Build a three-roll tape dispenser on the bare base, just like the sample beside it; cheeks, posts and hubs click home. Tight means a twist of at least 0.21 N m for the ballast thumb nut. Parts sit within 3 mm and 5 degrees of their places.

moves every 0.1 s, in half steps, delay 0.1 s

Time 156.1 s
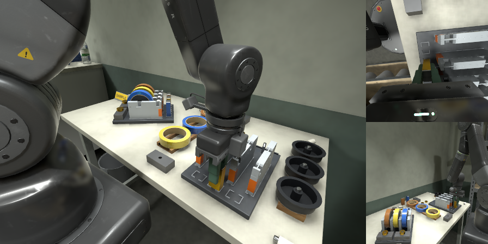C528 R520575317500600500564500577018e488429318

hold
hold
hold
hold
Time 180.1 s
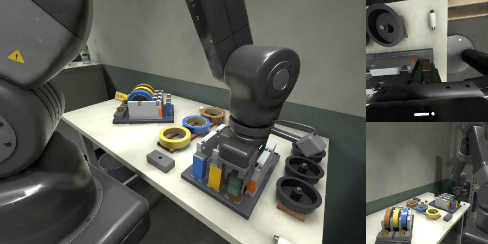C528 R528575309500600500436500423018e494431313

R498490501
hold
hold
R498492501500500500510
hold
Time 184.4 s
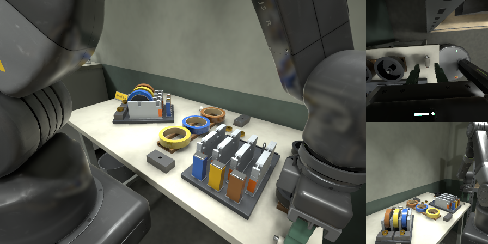C528 R546575287500600500440500420039e504435300

R497526500498498501500
R497534500
R498534501
R498530501
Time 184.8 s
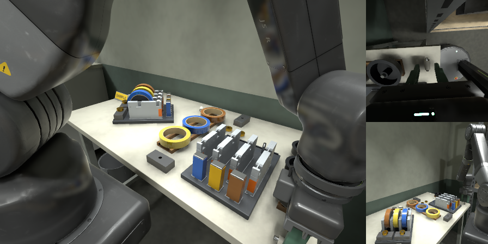C528 R546582287499600500440499420039e510439300

R497522500
R497512500
R497504500
hold
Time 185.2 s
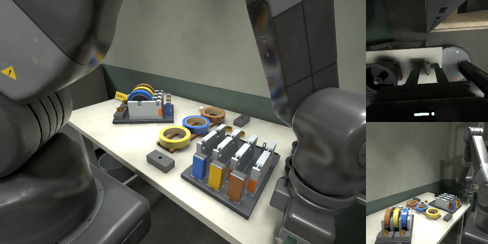C528 R546585287499600500440499420039e513441301

hold
R500500500500500500462
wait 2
R497498500
hold
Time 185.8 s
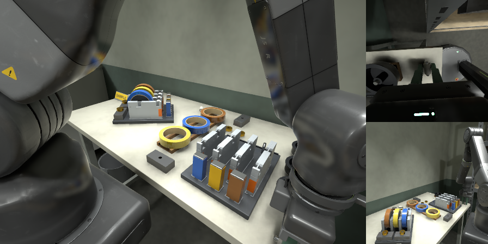C528 R546586287499600500440499420016e513441301

hold
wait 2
R498488501
R498474501
R497452502
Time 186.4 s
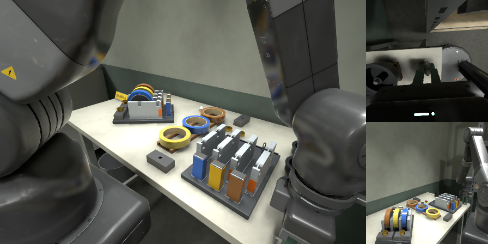C528 R546584287499600500440499420016e511440301

R495432506
R487420517
R479420530
R466432549500502500500
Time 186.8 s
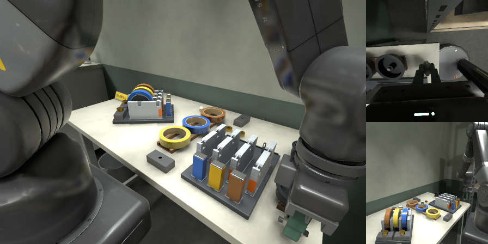C528 R544570290500600499440499420016e496430301

R456448566
R450466578500502500500
R446478583
R443486585503504500500
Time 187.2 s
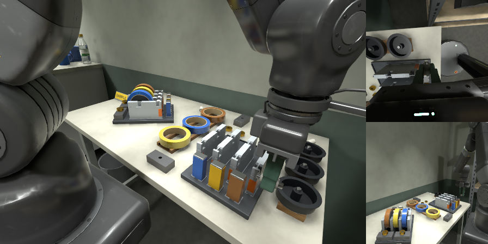C528 R535560304500600499439499421016e481424306

R443488585503504500500
R445490584
R448494582501502502500
R456504569
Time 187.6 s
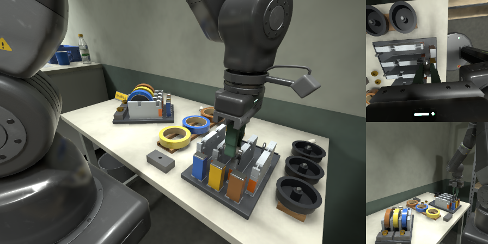C528 R523557322500600499438500422016e472422312

R466514552500502500500
R479518530
R491516514
R496510505
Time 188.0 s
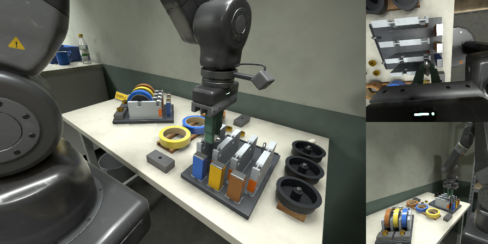C528 R517560332500600499437499423016e472423316

hold
hold
hold
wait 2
R500508500503502500500
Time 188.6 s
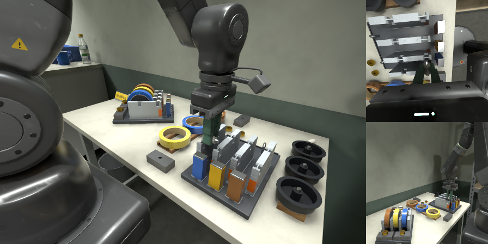C528 R517561332500600499437499423016e472423317

R499516498
R499518498
R500514500
R499518498
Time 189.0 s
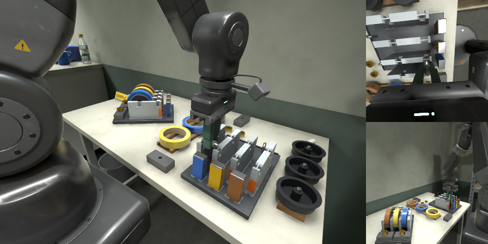C528 R517564332500600501436500423016e475424319

R499522498
R497520500
R498516501
hold
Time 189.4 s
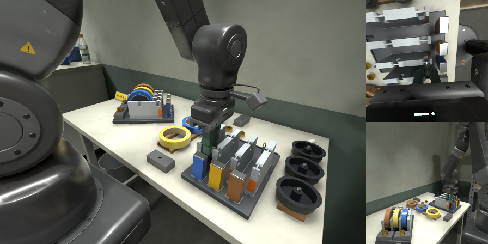C528 R517569332500600500436500423016e479426322

R500502500
hold
hold
R500502500500500500510
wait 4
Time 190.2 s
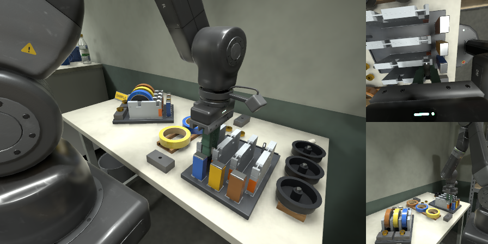C528 R517569332500600500436500423026e479427322

hold
R499498498
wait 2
R497486500
R500470500
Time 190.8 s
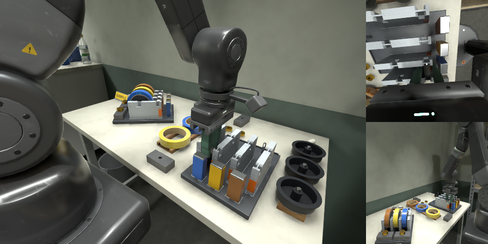C528 R517568332499600500436500423026e478426321

R508448504500496500500
R520434508500492500500
R542434514500486500500
R564446523500478500512
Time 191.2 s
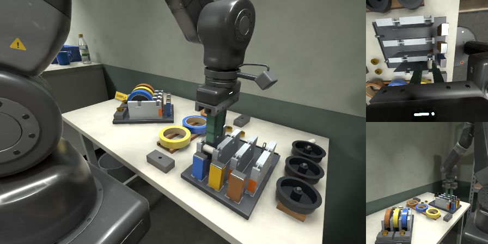C528 R522556334500600501441500420026e471422315

R585470532500472500500
R597494536499466498500
R604510538499464498500
R605514540500464500500
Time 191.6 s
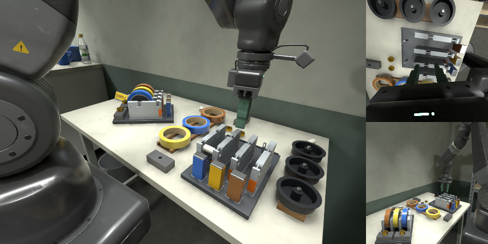C528 R542553341500600500461500408038e482427320

R604514538500466500500
R603514537502466499500
R601514538502464499500
R602514539500464497500
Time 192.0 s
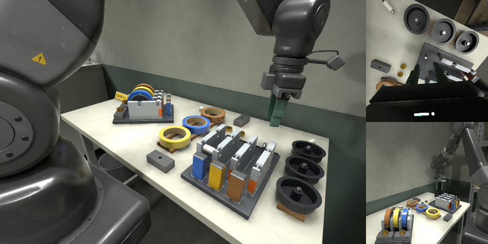C528 R565556350499600500487500401038e498437327

R602514539499464498500
R603514537500466500500
R603516537502466499500
R600518536500466497500
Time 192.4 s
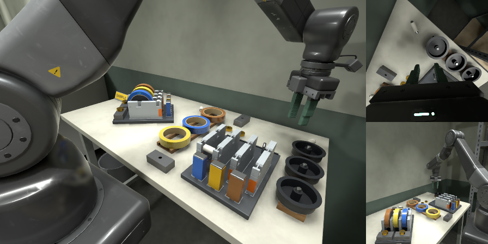C528 R588560358499600500513500401038e513452334

R592528535500468497500
R582538532502472499500
R561548523502478499500
R541554515500486497500
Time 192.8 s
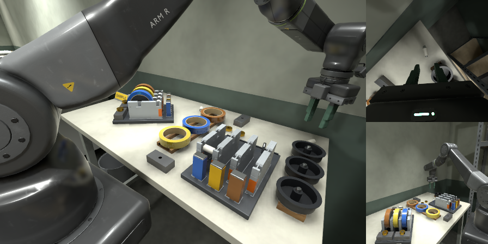C528 R606568365499600500534500406038e526470339

R519542509500492497500
R505528504
R500512500
hold
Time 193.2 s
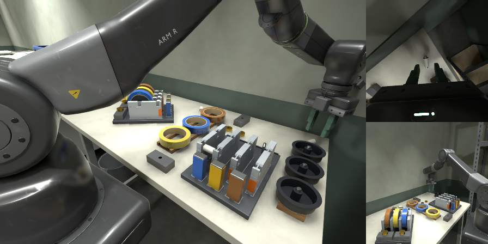C528 R608575366500600500537500407038e529476340

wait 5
R497496500
hold
hold
hold
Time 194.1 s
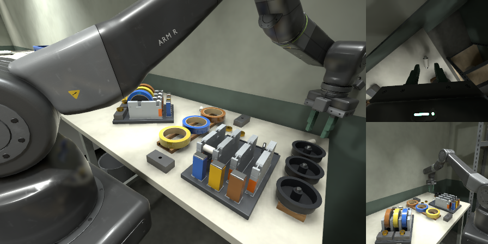C528 R608575366500600500537500407038e529476340

R496504501500498500500
R496512501
R494524502500496500500
R494532502500496500500
R496534501
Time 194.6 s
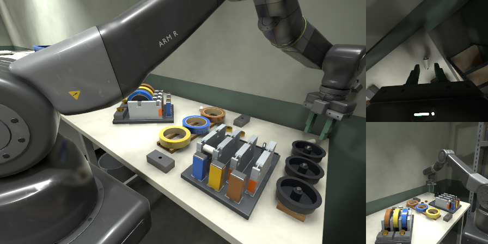C528 R608579366500600500539500408038e530478341

R497530500
R497522500
R497512500
hold
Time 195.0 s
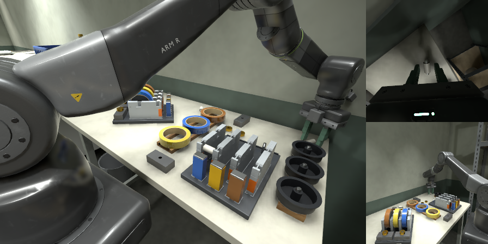C528 R608585366500600500539500408038e531481342

hold
R499498498500498500463
hold
hold
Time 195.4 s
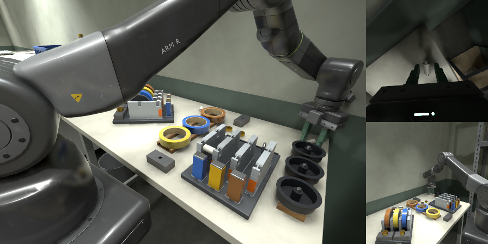C528 R608586366500600500540500408038e531481342

hold
hold
hold
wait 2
R497486500
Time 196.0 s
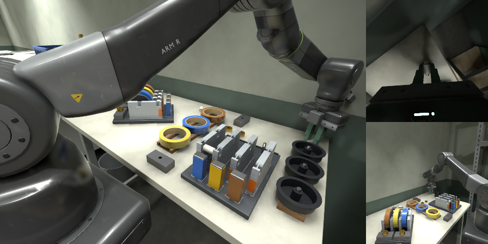C528 R608586366499600500540500408016e531481342

R497472500
R492448496500502500500
R484432492500506500500
R470424482500512500500
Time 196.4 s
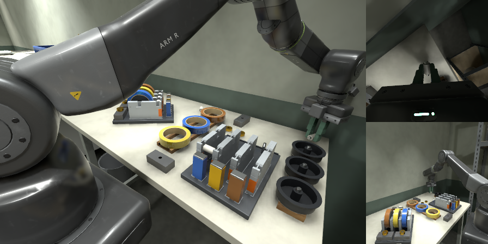C528 R606576365500600500538500408016e528474340

R455428471500520500500
R438442458500526500500
R425460451500532500500
R419476445500534500500
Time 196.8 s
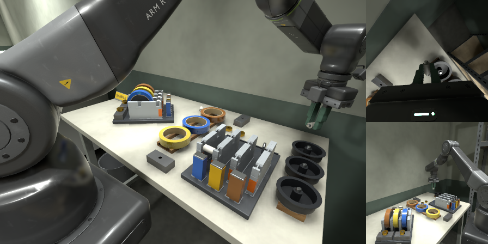C528 R594564357500600500521500402016e518457334

R416484445498534501500
R416486445498536501500
R417488446500536500500
R416488445500534500500
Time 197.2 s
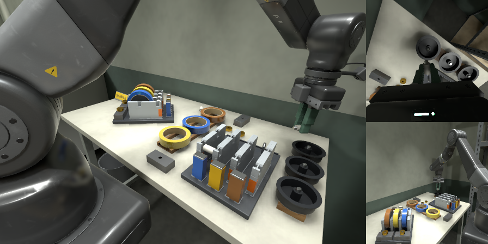C528 R577562346500600500494500400016e507444327

R416486445500534500500
R416486445498536501500
R416488445498536501500
R417488446500536500500
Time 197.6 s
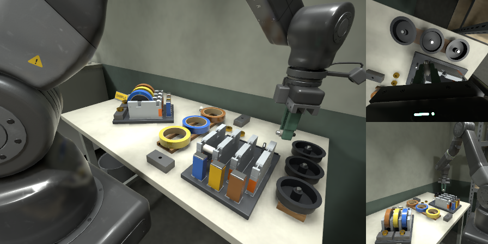C528 R559559334500600500468500405016e496434320

R417488446500534500500
R419488445500534500500
R421492449500534500500
R434500456500528503500
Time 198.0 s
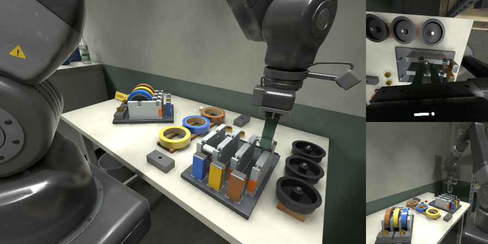C528 R542557322501600500445501417016e484426313

R449510467500520503500
R469518481500512500500
R483518490499506498500
R495510496
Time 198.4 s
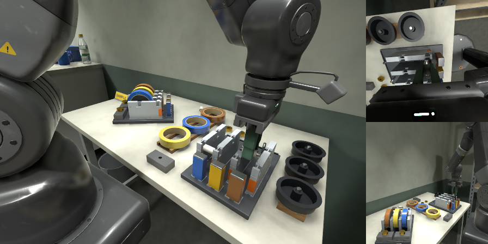C528 R535560317500600500436500423016e482425311

hold
R498500501
hold
hold
hold
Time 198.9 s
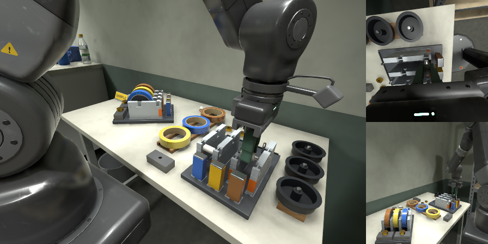C528 R535561317500600500436500423016e483425312

hold
hold
R500500500
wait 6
R497506500500502500500
R498514501
R498518501
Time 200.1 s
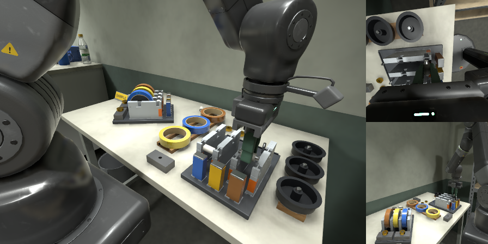C528 R535562317500600500436500423016e484426312

R497516500
R499518498
R499522498
R498520501
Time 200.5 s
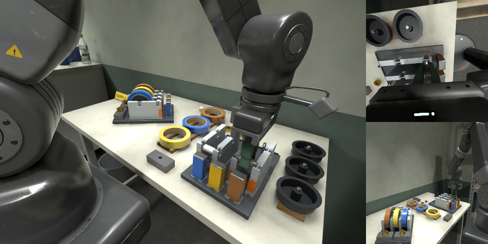C528 R535566317500600500436500423016e488428314

R498514501
R497508500
hold
hold
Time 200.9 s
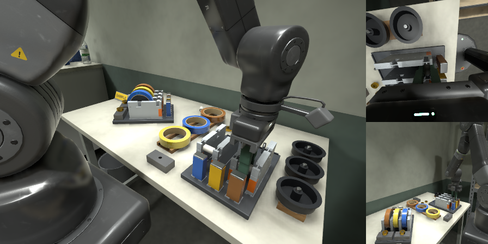C528 R535569317500600500436500423016e490429315

R499502498500500500510
hold
hold
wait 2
R498498501
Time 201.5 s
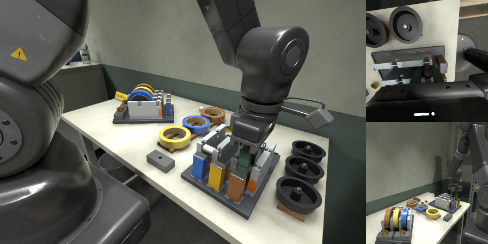C528 R535569317500600500436500423026e490429315

hold
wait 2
R497486500
R498472501
R497450507500496500500
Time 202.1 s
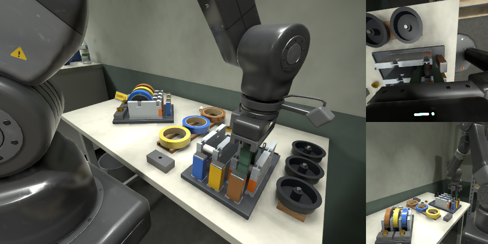C528 R535566317500600500436500423026e488428314

R497434520500488500500
R493432542500478500500
R490442564500466500512
R489466587500454500500
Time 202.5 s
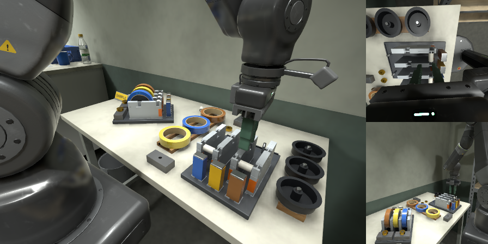C528 R534553326500600500449500414026e476423312

R489488601500448500500
R487504608501444502500
R487510608501442502500
R487512608500444500500
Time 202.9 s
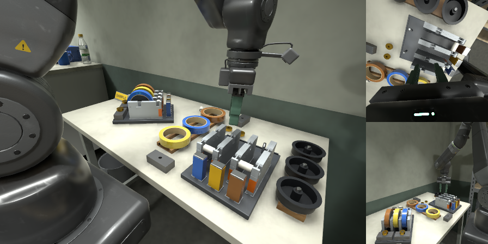C528 R531552348500600500487500401038e476425321

R488512610502444499500
R487512608503442500500
R488512607501442502500
R487512608500444500500
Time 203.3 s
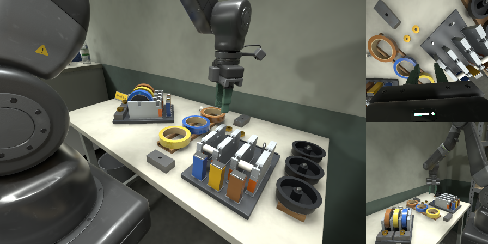C528 R529555372500600499530500405038e477430334

R487510608502444499500
R486510607503442500500
R488510607503442500500
R488512607500444500500
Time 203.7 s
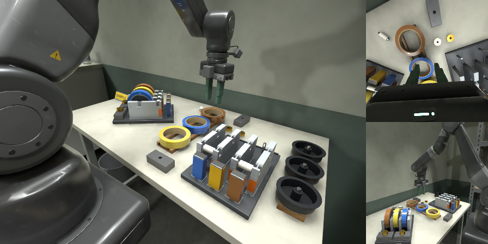C528 R526558395500600500567500426038e477437347

R488512607500444500500
R486512607503444500500
R486514604503444500500
R487526595502448499500
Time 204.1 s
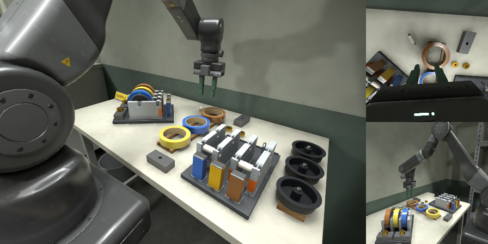C528 R524561419500600500591500459038e477447361

R492538585502456499500
R493548562500468500500
R495552541501478502500
R497542520503488500500
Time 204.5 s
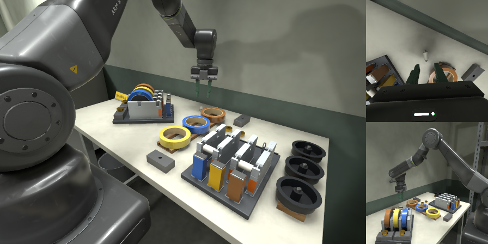C528 R522571433499600499599500484038e478458372

R499528506502496499500
R500512500
hold
hold
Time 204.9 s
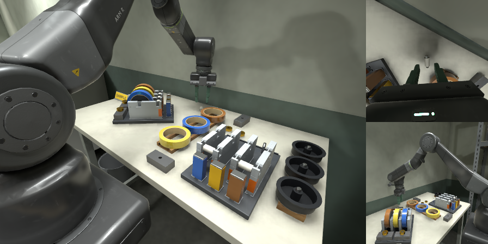C528 R522575434500600500599500486038e479461374

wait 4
R500498497
hold
hold
hold
R500504497
R499514496
R500526497500502500500
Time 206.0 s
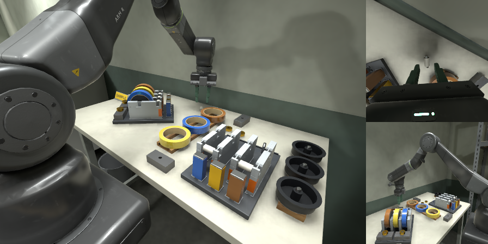C528 R522575434500600500599500486038e479461374

R499534498500504500500
R499534498
R499530498
R499522498
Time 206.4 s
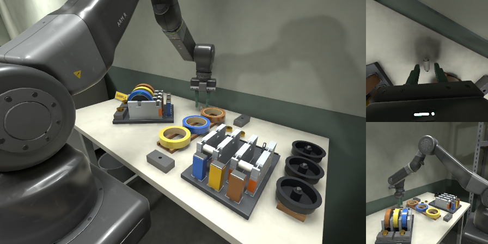C528 R522583434500600500599500484038e480465377

R499512498
R499504498
hold
R500500497500502500463
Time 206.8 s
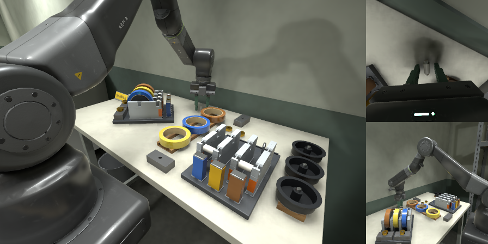C528 R522585434500600500599500484038e480466377

hold
hold
hold
hold
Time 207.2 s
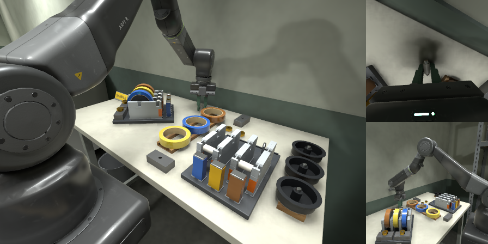C528 R522585434500600500599500484016e480466377

hold
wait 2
R499486498
R499470498
R499448491500498500500
